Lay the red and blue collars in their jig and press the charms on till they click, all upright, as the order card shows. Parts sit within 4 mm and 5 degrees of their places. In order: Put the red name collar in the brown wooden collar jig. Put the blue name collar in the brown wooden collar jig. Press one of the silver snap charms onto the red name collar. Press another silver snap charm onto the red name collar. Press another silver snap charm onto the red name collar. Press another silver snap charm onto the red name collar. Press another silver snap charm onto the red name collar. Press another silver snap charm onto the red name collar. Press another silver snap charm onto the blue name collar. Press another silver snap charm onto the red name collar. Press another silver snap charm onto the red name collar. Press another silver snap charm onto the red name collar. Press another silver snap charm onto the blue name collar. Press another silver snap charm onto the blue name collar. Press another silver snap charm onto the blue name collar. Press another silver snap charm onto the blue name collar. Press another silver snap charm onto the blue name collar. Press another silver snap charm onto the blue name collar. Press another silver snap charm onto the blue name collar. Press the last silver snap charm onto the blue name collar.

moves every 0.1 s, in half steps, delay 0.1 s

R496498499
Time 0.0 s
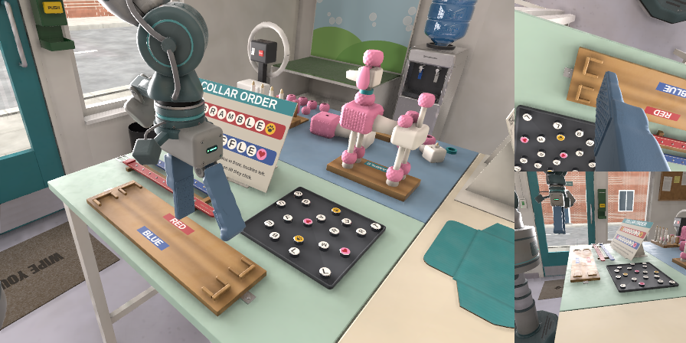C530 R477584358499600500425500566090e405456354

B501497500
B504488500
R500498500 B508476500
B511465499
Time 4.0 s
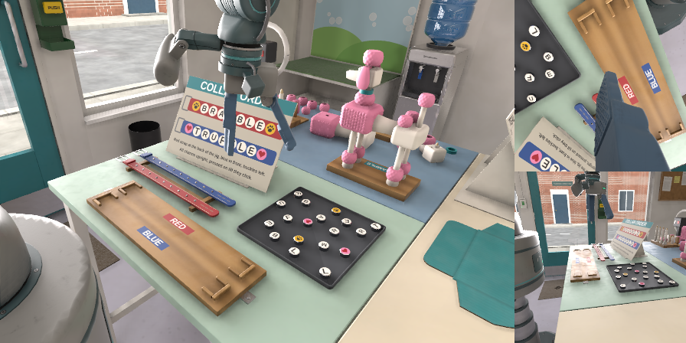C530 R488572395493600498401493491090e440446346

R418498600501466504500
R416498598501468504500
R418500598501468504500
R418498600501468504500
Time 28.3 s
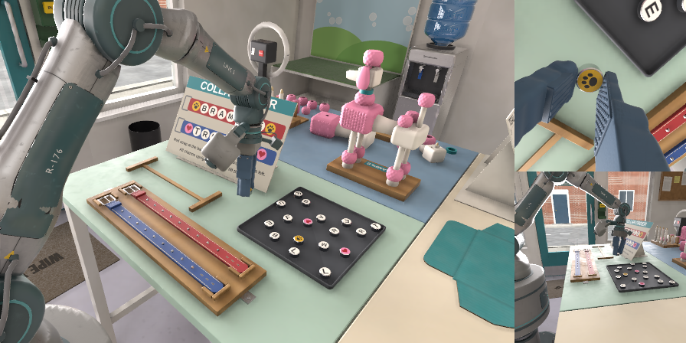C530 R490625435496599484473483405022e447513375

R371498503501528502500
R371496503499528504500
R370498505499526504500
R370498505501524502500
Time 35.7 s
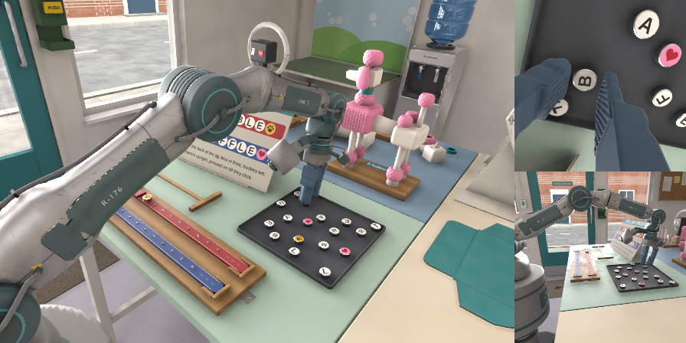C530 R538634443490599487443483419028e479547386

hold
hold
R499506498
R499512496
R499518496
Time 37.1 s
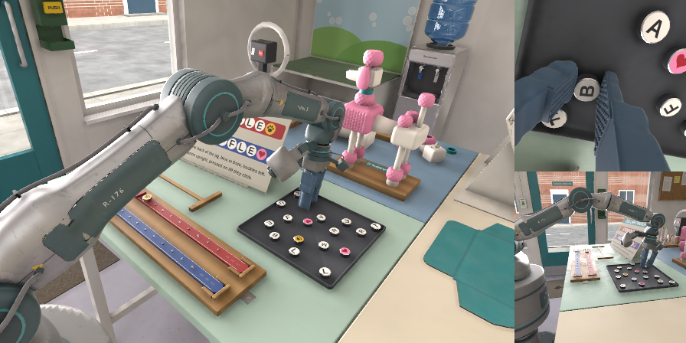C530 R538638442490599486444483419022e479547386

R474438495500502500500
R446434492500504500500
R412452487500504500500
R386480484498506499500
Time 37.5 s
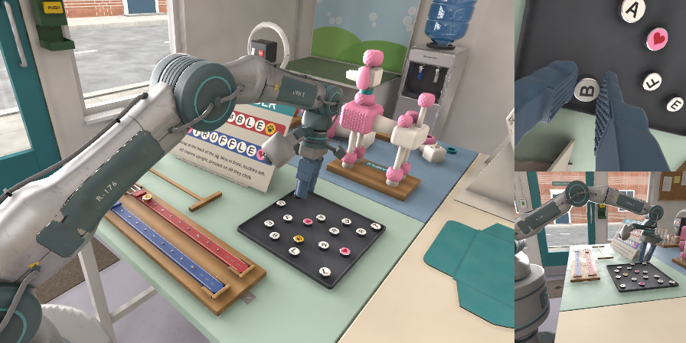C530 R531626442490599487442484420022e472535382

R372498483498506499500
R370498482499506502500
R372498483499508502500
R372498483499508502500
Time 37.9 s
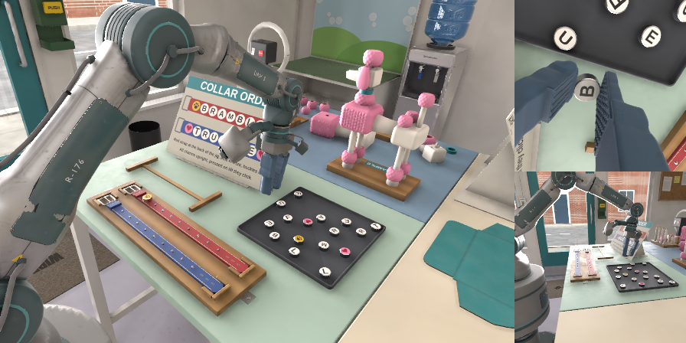C530 R505625438490599487438484423022e456519377

R372498483499508502500
R372496483501508504500
R372496483501508504500
R372498483499506502500
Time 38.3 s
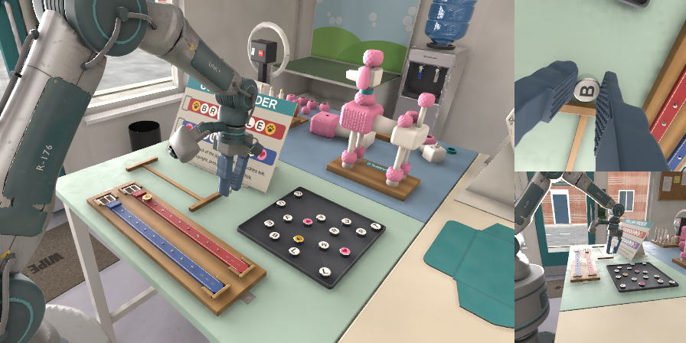C530 R478625435489599488434484427022e442510371

R372498483499506502500
R374498483499506502500
R378498482501506502500
R390502485501506502500
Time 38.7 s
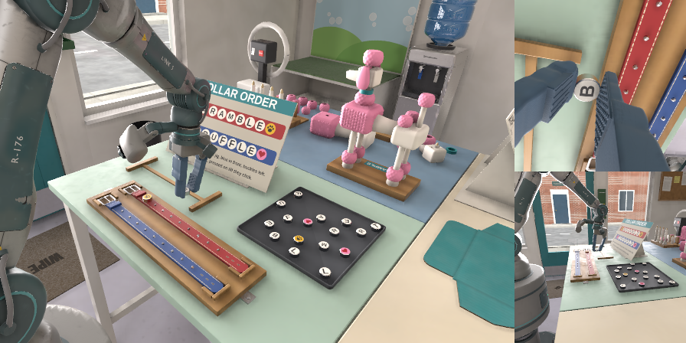C530 R451625431489599488431484430022e430504366

R426518489499504504500
R466530495499504504500
R492524500
hold
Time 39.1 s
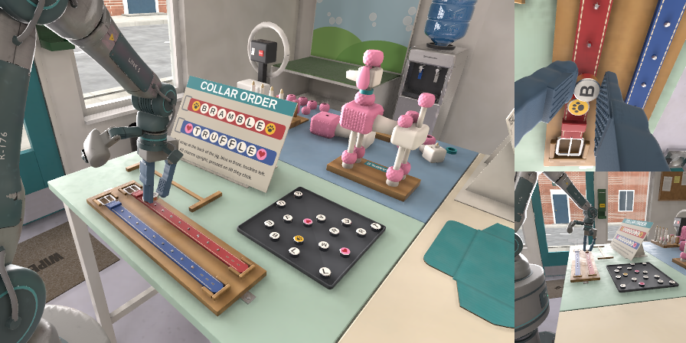C530 R438630429488599488428483432022e427504367

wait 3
R501498498
hold
R503498497
hold
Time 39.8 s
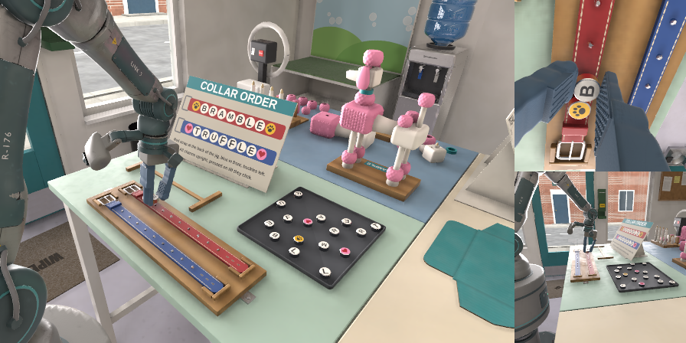C530 R438630430487599488428483432022e427504367

hold
hold
R499506498499500502500
R501514498497500505500
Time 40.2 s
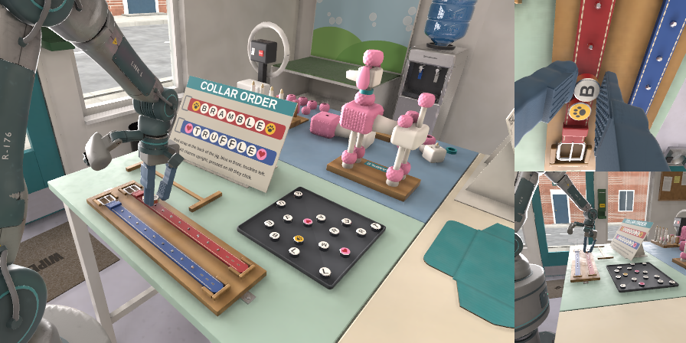C530 R438631430487598488429482432022e428504368

R501516498
R501514498
R499514498
R501516496
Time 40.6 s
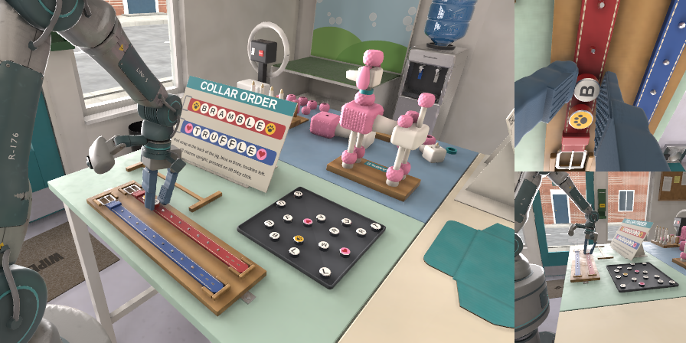C530 R439634430485598487429480433022e429506370

hold
R501514496
R501508496
R501502496
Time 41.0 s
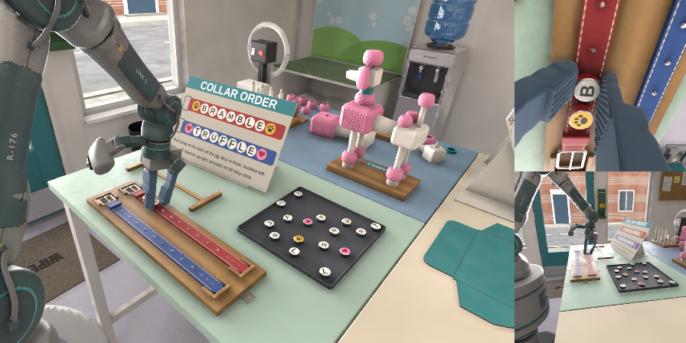C530 R439634430485598487429480432022e429506371

R501498496
R501494496
hold
R501494496
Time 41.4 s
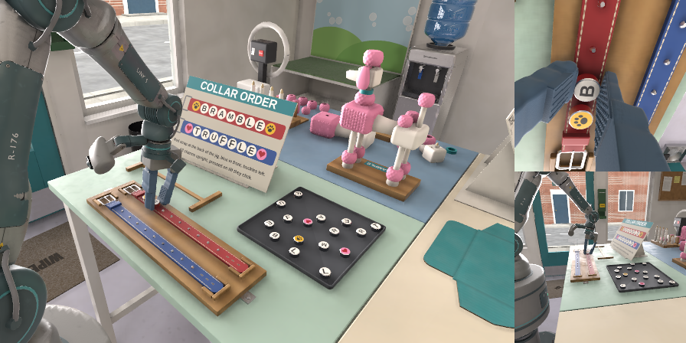C530 R439633430485598487429480433022e429506370

hold
hold
R501498496
R501500496502502499510
R501500496502502499506
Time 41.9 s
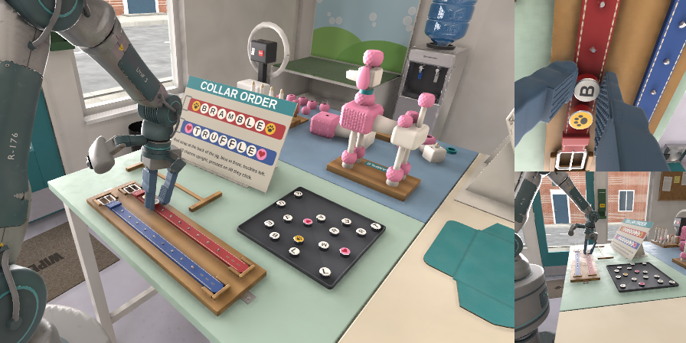C530 R438634430485598487429481433023e429506370

hold
hold
R499494498
R499476498498498499500
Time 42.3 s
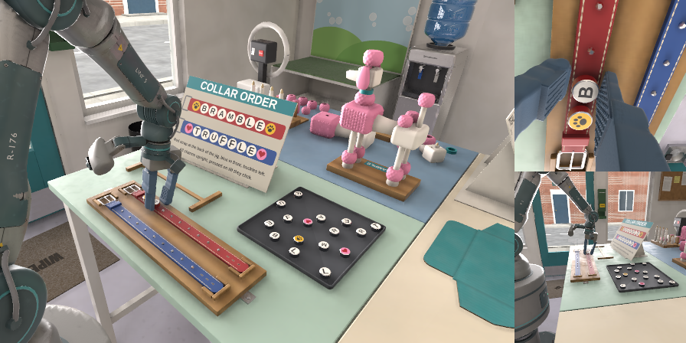C530 R439633430485598488428481433028e429505370

R505458495498494499500
R540456490500486500500
R581468484500478500500
R610482482501474498500
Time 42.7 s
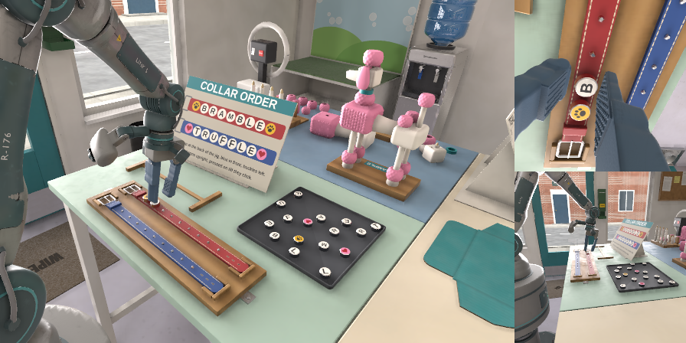C530 R447626428487598486435481426028e430504366

R623494481501470498500
R627498480501466498500
R630500478499464498500
R630498478499464498500
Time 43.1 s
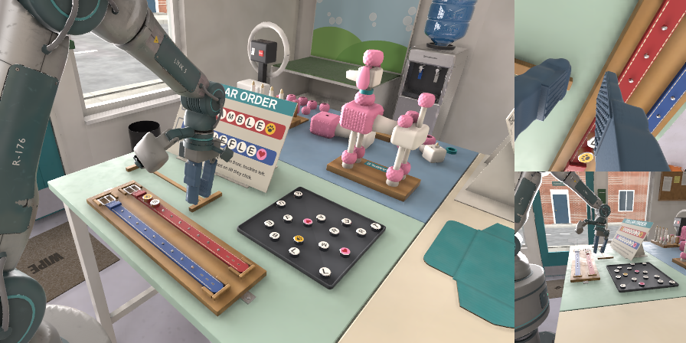C530 R473625425490598484454481413028e441507367

R628498478501462496500
R627498480501460496500
R627498480501460496500
R629500480499460498500
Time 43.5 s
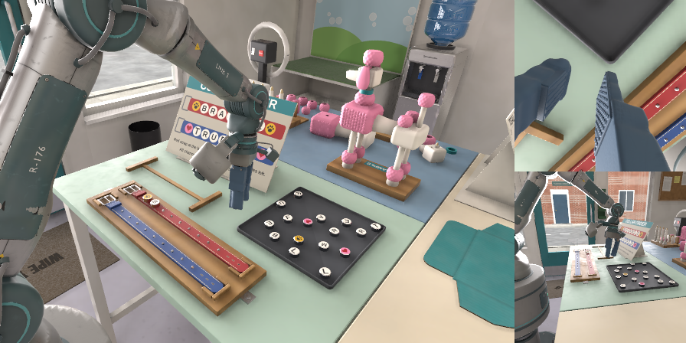C530 R500625421495598483480482404028e452511368

R630500478501460498500
R627500480501462496500
R627498480501462496500
R627498480501464496500
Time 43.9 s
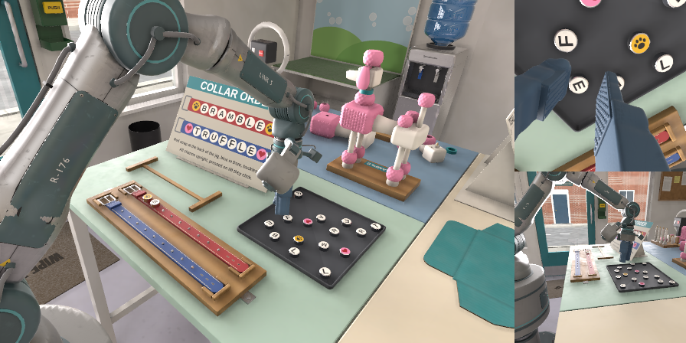C530 R527625417500598483508483402028e464519369

R627500480501466496500
R619508482501468496500
R601518485501470498500
R562534492501476498500
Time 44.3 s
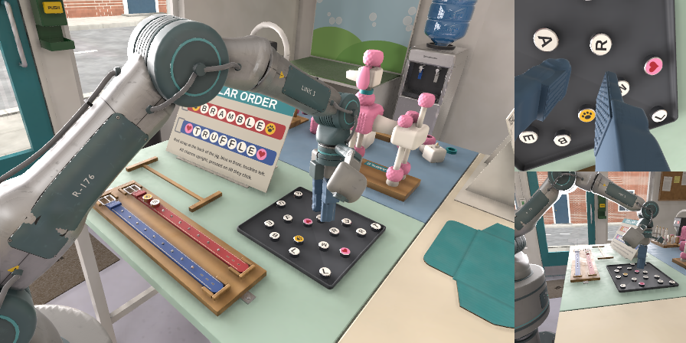C530 R552627413504599484531484406028e478529369

R523542498501484498500
R500528500501490496500
R496510501
hold
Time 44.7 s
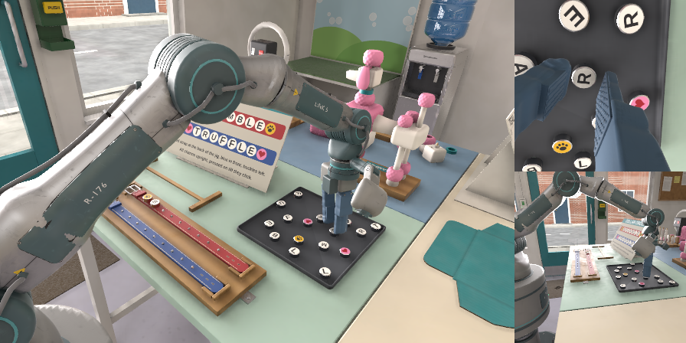C530 R555633412506599485539484409028e480532370

hold
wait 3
R496496501
hold
hold
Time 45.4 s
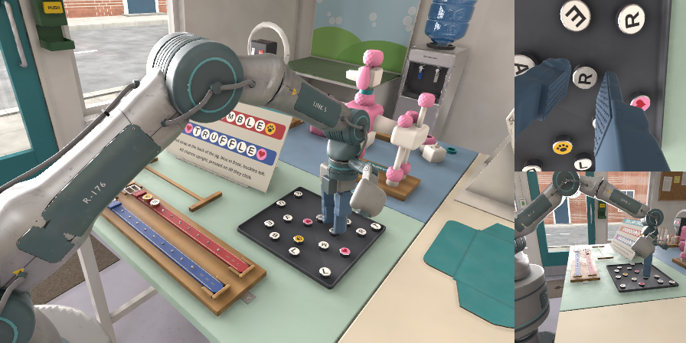C530 R554633413506599485538484409028e479532370

hold
R501504498498490499500
R502512499498480499500
R502518501500484500500
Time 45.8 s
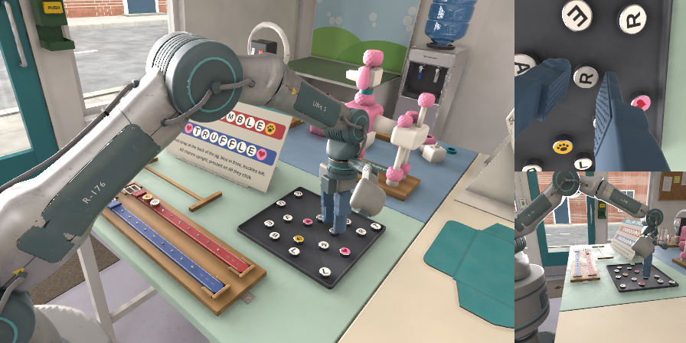C530 R555634413507599484543483411028e480532370

R500518500
R498512499
R498504499500500500487
hold
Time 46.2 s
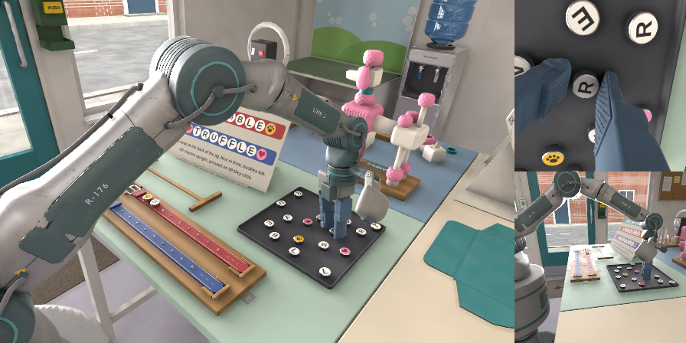C530 R555638413508599485547483413028e481533371

hold
hold
hold
hold
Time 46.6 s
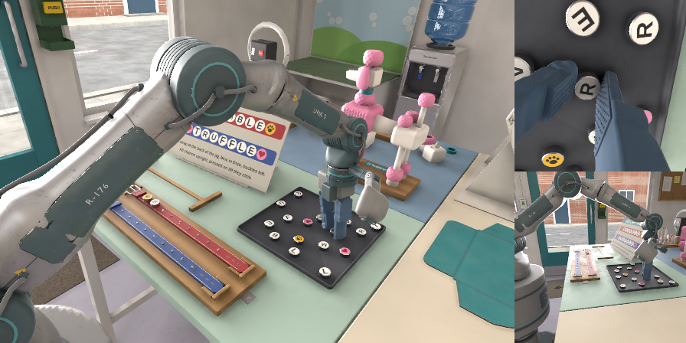C530 R555638413507599485547483413022e481533371

R496494499
R496478499501502498490
R494456500501504498500
R475438502500512500500
R450434503499522502500
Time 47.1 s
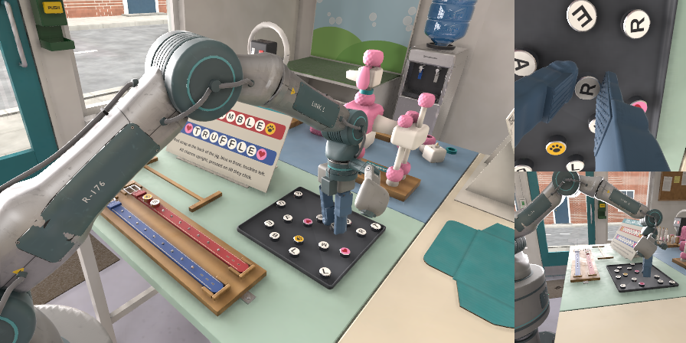C530 R553631413507599485543483412022e478530369

R415454509500528500500
R387480512500530500500
R375496512499534502500
R374498514499536502500
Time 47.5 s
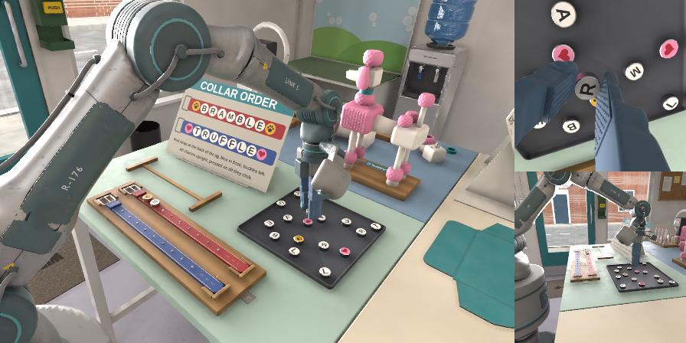C530 R532625415505599484522483404022e466519368

R374500514499538504500
R373500512499538504500
R373498512501540502500
R373498512501540502500
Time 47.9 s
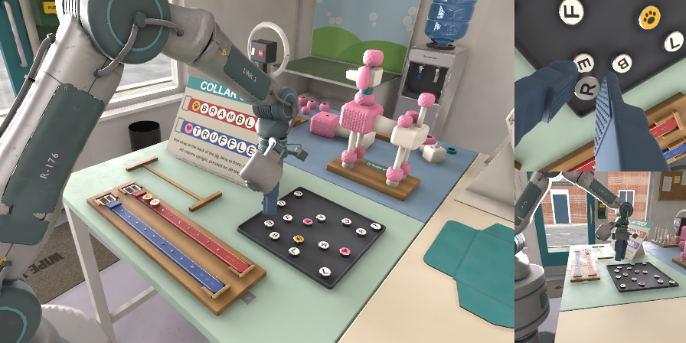C530 R506625418500599483495483402022e453511367

R373498512501540502500
R375500512499540502500
R374498514501540504500
R374498514501538504500
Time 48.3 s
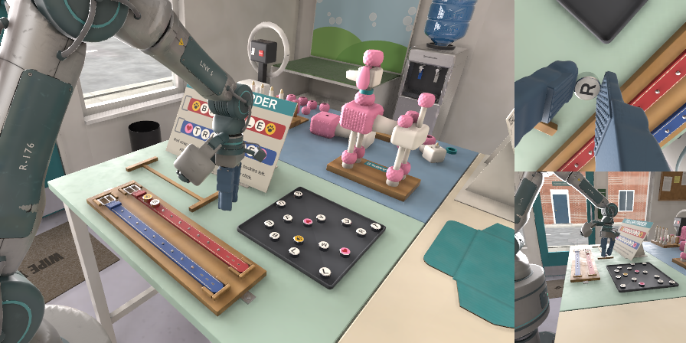C530 R480625421495599484466483407022e442506365

R373498512501536502500
R373498512501534502500
R379500511501532504500
R394504511501530504500
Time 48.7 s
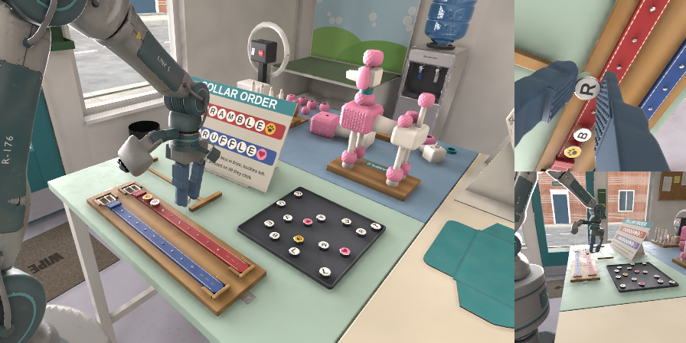C530 R454625423492599486444484419022e431503363

R430518506501522502500
R466530503501514502500
R490524499499508504500
hold
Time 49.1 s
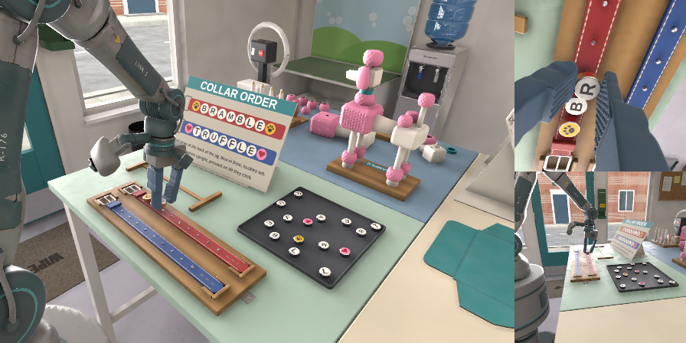C530 R444630424489598487435483426022e429503365

hold
R501498498502500499500
R501498498
R501502498499500502500
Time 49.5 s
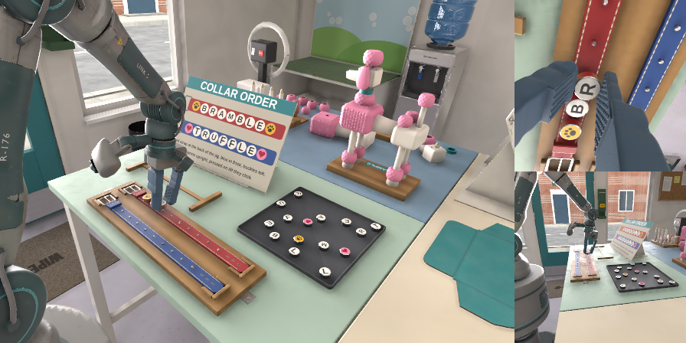C530 R444630424489599488435483426022e429503365

R501510498497498503500
R502514499495498503500
R501514498498500501500
R501512498
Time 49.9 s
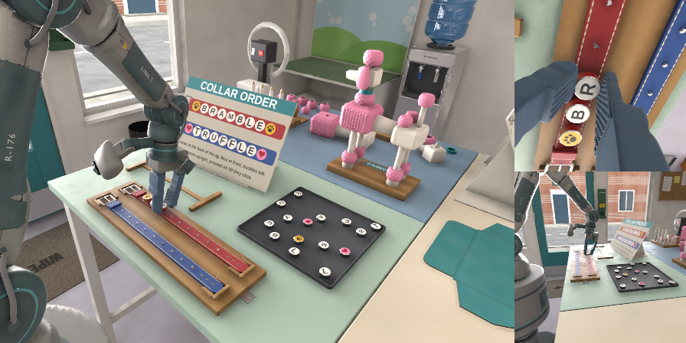C530 R445633425487598485435480426022e430505368

R499516496
R501516496
R501516496
R501512496
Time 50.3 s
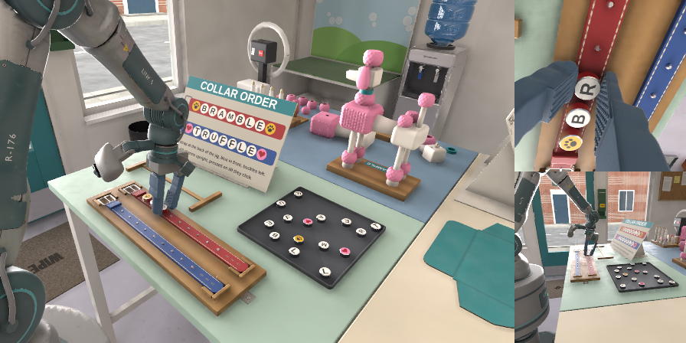C530 R445634425487598486435481426022e431505368

R501504496
R501500496
R501494496
R501492496
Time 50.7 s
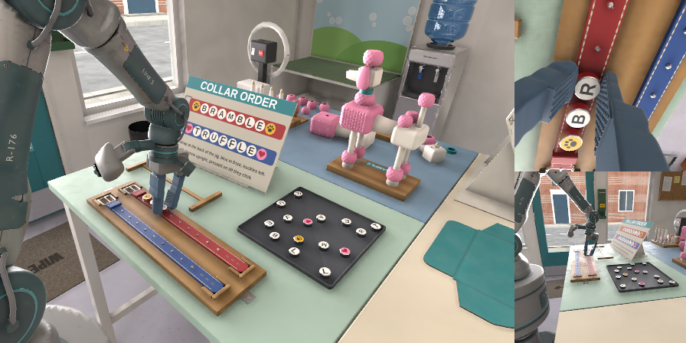C530 R445634425487598485435480426022e431505368

hold
hold
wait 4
R501496496
hold
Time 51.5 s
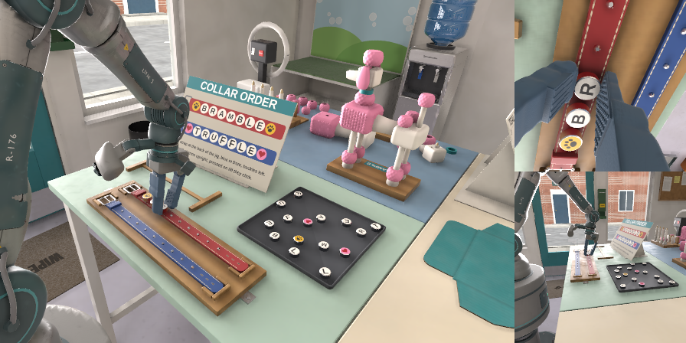C530 R445633424487598485435480426022e431505367

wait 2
R501500496
R501502496502500499510
R501500496502500499506
hold
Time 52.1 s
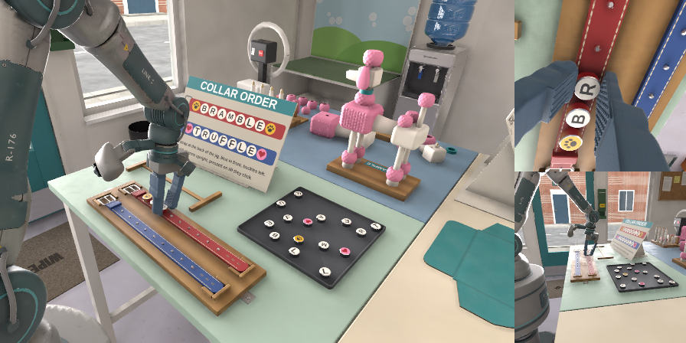C530 R445634424487598486435481426022e430504367

hold
R501494498
R499478498500502500500
R505460497500506500500
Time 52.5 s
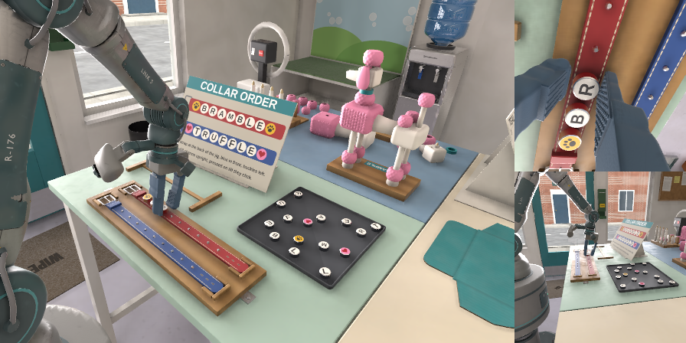C530 R445633424487598486435481426028e430504366

R537456500500520500500
R576466501500534500500
R607482503500542500500
R621494505500546500500
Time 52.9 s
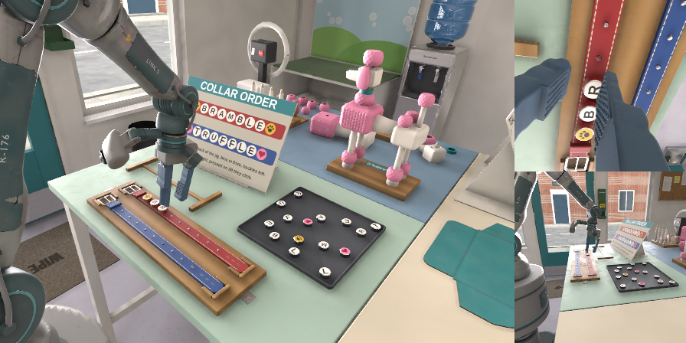C530 R455625425485598489423481439028e435504363

R627498507501550498500
R627498507501554498500
R625498506501558498500
R625498506501560498500
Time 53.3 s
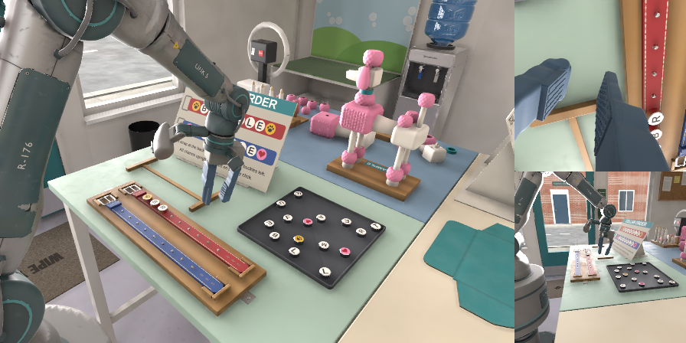C530 R482625426482598495406481472028e449509366

R625498506501560496500
R625498506501560496500
R625498506501558498500
R624498508501558498500
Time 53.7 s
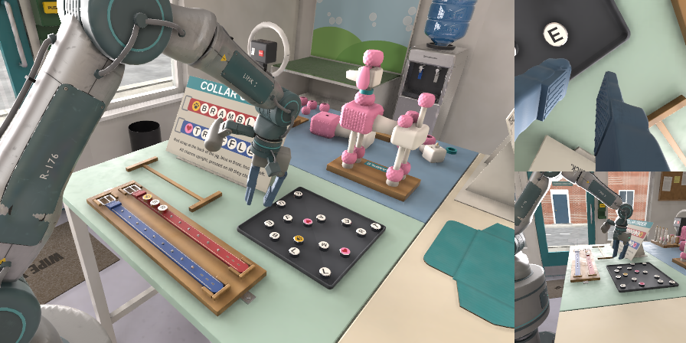C530 R508625428482598503403482515028e462516367

R624498508499556498500
R622500507499552496500
R614510507501548496500
R595520507501544496500
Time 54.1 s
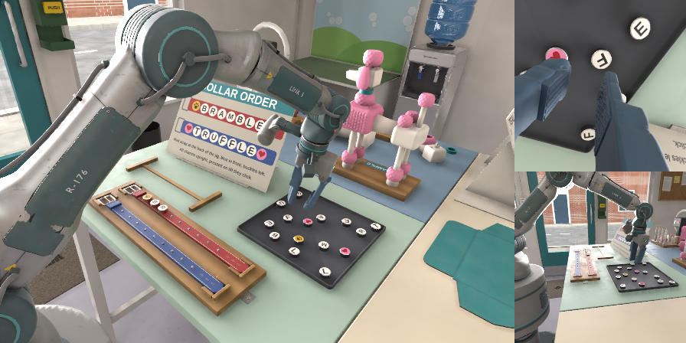C530 R535625429485598508416482551028e476528369

R557534505501536498500
R520540503501526498500
R499526502501514496500
hold
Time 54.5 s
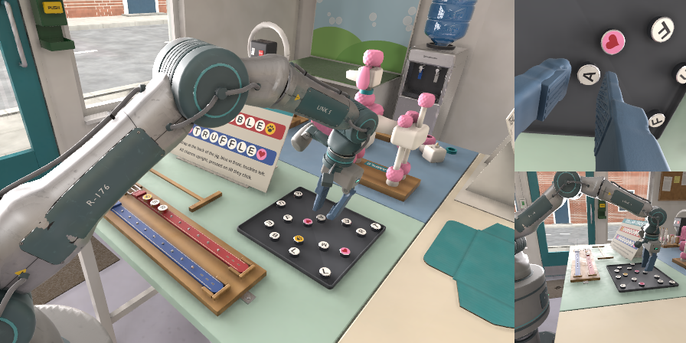C530 R546633430487598512431483570028e481534370

R496498501
hold
R498498501500500500500
hold
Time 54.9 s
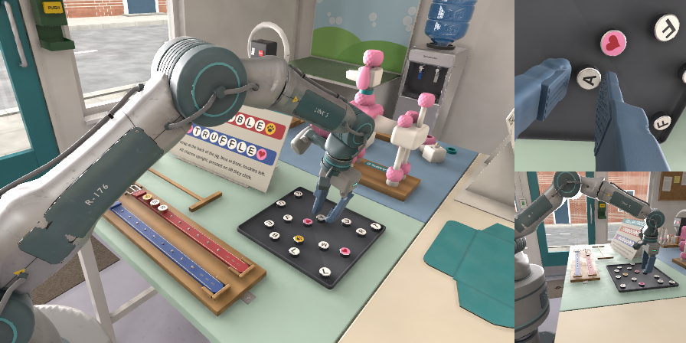C530 R545633430488599512431483570028e481533370

R496502501
R495510503500498500500
R495516505
R497518503
